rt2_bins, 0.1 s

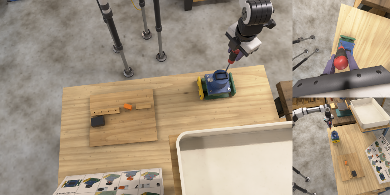R 797 171 239, 1 0 -100, 99 11 1, 33. Base. Camera 1072 -254 995, -34 6 -94, 43 90 -9

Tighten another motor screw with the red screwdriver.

0 128 128 126 128 128 137 200 128 128 128
